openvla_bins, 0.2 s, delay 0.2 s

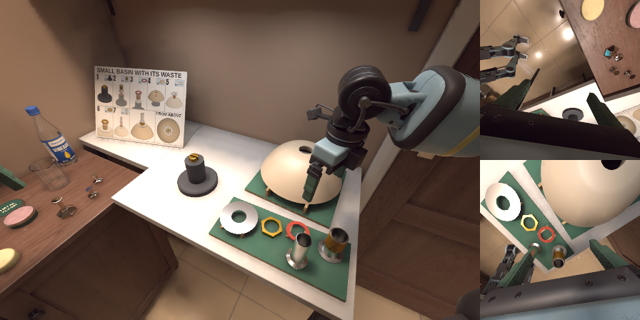R 191 52 455, -2 77 64, 78 -39 48, 110. L -438 86 365, 24 70 67, -31 -60 74, 110. Base. Head -14 39. Camera 498, 0 -77 -64

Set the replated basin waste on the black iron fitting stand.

129 128 129 128 128 128 255 128 128 128 128 128 128 255 128 128 128 128 128
